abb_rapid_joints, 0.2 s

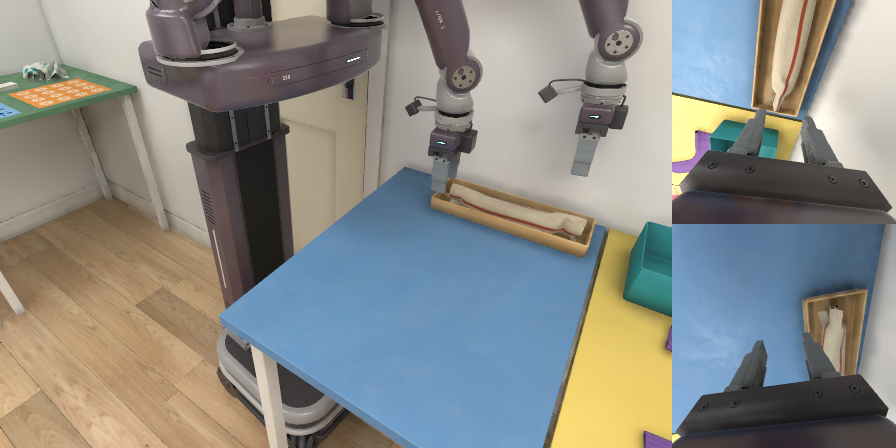R joints -49 43 46 63 11 24 30, 334 157 116, -2 10 -99, -15 98 11, 51. L joints 15 58 11 77 2 29 -7, 540 314 162, 9 1 -100, -16 99 -1, 50. Torso joints 839. Base. Camera 657 -536 518, -55 61 -58, 74 67 0
T_ROB_R: MoveAbsJ [-49.4,43.5,46.0,63.2,11.4,23.7,30.3], vmax, fine, tool0;
T_ROB_R: g_MoveTo 50.9;
T_ROB_L: MoveAbsJ [14.9,57.8,10.9,77.5,1.5,28.8,-6.8], vmax, fine, tool0;
T_ROB_L: g_MoveTo 49.9;
Set_torso [838.5];
Set_base [0.0,0.0,0.0];

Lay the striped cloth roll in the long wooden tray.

T_ROB_R: MoveAbsJ [-46.4,38.3,49.7,66.6,11.8,22.6,26.8], vmax, fine, tool0;
T_ROB_L: MoveAbsJ [15.0,54.1,11.1,80.3,1.5,29.8,-6.9], vmax, fine, tool0;
